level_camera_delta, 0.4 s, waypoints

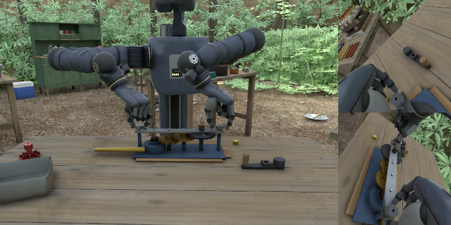R -101 264 784, -1 100 0, 94 1 -35, 16, tips 16 26 124, 15 69 125, 7 45 63, -9 42 56, -22 42 51. L 159 262 773, 0 100 1, -98 0 20, 18, tips 14 -24 124, 16 -69 126, 6 -45 65, -10 -42 57, -21 -41 52. Base. Camera 360, 0 27 96, 100 1 0

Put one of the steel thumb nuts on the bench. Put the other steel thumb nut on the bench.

R501499500500578500503t500498500i500501500m500499510r500498508l501498506 L500500500500578500501t501501500i499499500m500501508r500501506l500501505 B500500500
